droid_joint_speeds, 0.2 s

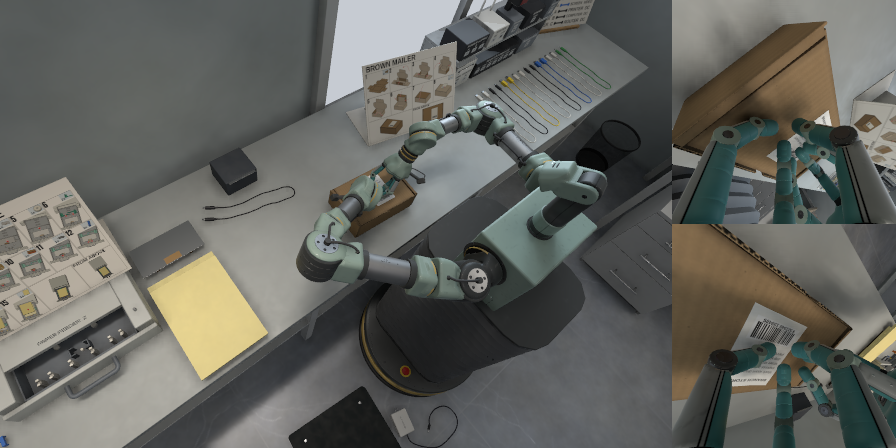R joints 82 18 -81 107 -118 81 155, 442 89 104, 1 50 -87, 1 87 50, 22, tips 0 -19 146, 16 9 147, -16 9 147. L joints 112 52 -121 129 -114 50 62, 447 152 100, 28 -41 -87, 95 -1 31, 20, tips 0 19 147, 14 -8 145, -17 -10 147. Torso joints 295. Base. Camera 37 757 1190, 31 -38 -87, -61 -78 12

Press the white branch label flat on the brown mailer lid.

[-0.01, 0.01, 0.00, 0.14, -0.06, 0.02, 0.13, 0.81, 0.000, 0.000, 0.000, 0.000, 0.000, 0.000, 0.000, 0.000, 0.000, 0.00, 0.00, 0.00, -0.01, 0.00, 0.00, 0.00, 0.80, 0.000, 0.000, 0.000, 0.008, -0.005, 0.003, 0.000, 0.000, 0.000, 0.000, 0.000, 0.000, 0.00]
